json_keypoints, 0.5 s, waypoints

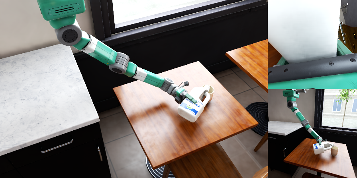R 559 -351 855, 28 -96 -3, -16 -8 98, 91. Base. Camera -102 -1068 1969, 26 64 -72, 92 -40 -3
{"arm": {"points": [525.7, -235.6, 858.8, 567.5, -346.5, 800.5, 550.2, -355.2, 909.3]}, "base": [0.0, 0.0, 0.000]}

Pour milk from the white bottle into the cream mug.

{"arm": {"points": [527.6, -236.8, 868.3, 566.9, -349.6, 817.0, 554.5, -354.6, 916.4]}, "base": [-0.1, 0.0, 0.000]}
